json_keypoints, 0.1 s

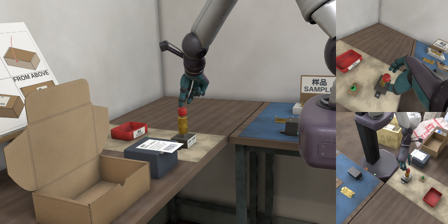R 545 -279 153, 34 1 -94, 2 -100 0, 38, tips 15 20 124, 24 73 126, 6 74 125, -10 40 66, -21 39 59. Base. Camera 93 828 431, 41 -88 -25, -91 -41 -6
{"arm": {"points": [504.4, -280.1, 266.2, 544.8, -250.1, 153.4, 545.9, -308.4, 153.4], "thumb": [15.3, 20.4, 124.1], "index": [23.6, 73.0, 125.5], "middle": [6.5, 74.3, 125.0], "ring": [-9.9, 40.1, 65.5], "little": [-21.2, 39.0, 59.3]}, "base": [0.0, 0.0, 0.000]}

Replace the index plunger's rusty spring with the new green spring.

{"arm": {"points": [512.0, -281.3, 245.6, 552.5, -251.0, 132.9, 553.6, -309.8, 132.8], "thumb": [15.2, 19.2, 124.6], "index": [23.6, 73.7, 125.5], "middle": [6.5, 74.1, 125.0], "ring": [-10.3, 40.2, 66.2], "little": [-20.6, 39.5, 59.3]}, "base": [-0.1, 0.1, 0.000]}
